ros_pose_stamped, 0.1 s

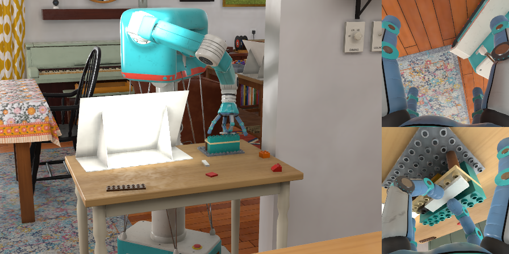R 341 -110 811, 10 -29 -95, 66 -70 28, 11, tips 0 -12 111, 79 0 120, 0 12 111, -79 0 120. L -131 349 475, 7 -3 -100, 97 -22 8, 126, tips 0 73 123, 73 0 123, 0 -73 123, -73 0 123. Base. Camera 1118 -2085 1339, -42 88 -23, 90 43 0
right_pose: {position: {x: 0.3410, y: -0.1103, z: 0.8107}, orientation: {x: 0.921, y: 0.358, z: -0.007, w: 0.154}}
right_gripper: {position: 0.0107}
right_thumb: {thumb_x: 0.0000, thumb_y: -0.0119, thumb_z: 0.1109}
right_index: {index_x: 0.0793, index_y: 0.0000, index_z: 0.1202}
right_middle: {middle_x: 0.0000, middle_y: 0.0122, middle_z: 0.1109}
right_ring: {ring_x: -0.0789, ring_y: 0.0000, ring_z: 0.1199}
left_pose: {position: {x: -0.1314, y: 0.3489, z: 0.4755}, orientation: {x: 0.781, y: 0.623, z: 0.018, w: 0.034}}
left_gripper: {position: 0.1261}
left_thumb: {thumb_x: 0.0000, thumb_y: 0.0727, thumb_z: 0.1231}
left_index: {index_x: 0.0728, index_y: 0.0000, index_z: 0.1231}
left_middle: {middle_x: 0.0000, middle_y: -0.0728, middle_z: 0.1231}
left_ring: {ring_x: -0.0728, ring_y: 0.0000, ring_z: 0.1231}
base: {forward: 0.0000, left: 0.0000, turn_left: 0.000}

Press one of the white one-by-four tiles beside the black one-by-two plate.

right_pose: {position: {x: 0.3412, y: -0.1102, z: 0.8106}, orientation: {x: 0.921, y: 0.358, z: -0.006, w: 0.153}}
right_gripper: {position: 0.0000}
right_thumb: {thumb_x: 0.0000, thumb_y: -0.0091, thumb_z: 0.1087}
right_index: {index_x: 0.0791, index_y: 0.0000, index_z: 0.1203}
right_middle: {middle_x: 0.0000, middle_y: 0.0071, middle_z: 0.1074}
right_ring: {ring_x: -0.0786, ring_y: 0.0000, ring_z: 0.1200}
left_pose: {position: {x: -0.1313, y: 0.3489, z: 0.4755}, orientation: {x: 0.781, y: 0.623, z: 0.017, w: 0.034}}
